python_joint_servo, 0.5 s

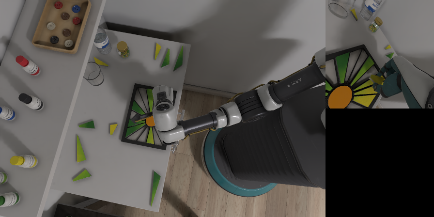R joints 33 -3 64 -42 -104 87, 499 -310 57, -12 -1 -99, -8 -100 2, 10, tips 16 29 124, 16 63 125, 7 45 63, -10 43 56, -22 42 51. Torso joints 438. Base. Camera 565 -36 1038, -6 -24 -97, -96 27 -1
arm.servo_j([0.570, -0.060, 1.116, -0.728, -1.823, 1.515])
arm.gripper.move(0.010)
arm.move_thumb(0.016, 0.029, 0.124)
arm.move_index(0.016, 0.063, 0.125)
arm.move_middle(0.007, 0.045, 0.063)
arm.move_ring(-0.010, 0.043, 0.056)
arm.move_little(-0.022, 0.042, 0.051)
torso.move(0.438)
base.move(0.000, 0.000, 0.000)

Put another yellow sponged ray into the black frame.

arm.servo_j([0.777, -0.170, 0.718, -0.669, -1.933, 1.907])
arm.gripper.move(0.000)
arm.move_thumb(0.017, 0.040, 0.121)
arm.move_index(0.017, 0.052, 0.122)
arm.move_middle(0.007, 0.045, 0.062)
arm.move_ring(-0.010, 0.044, 0.056)
arm.move_little(-0.021, 0.042, 0.051)
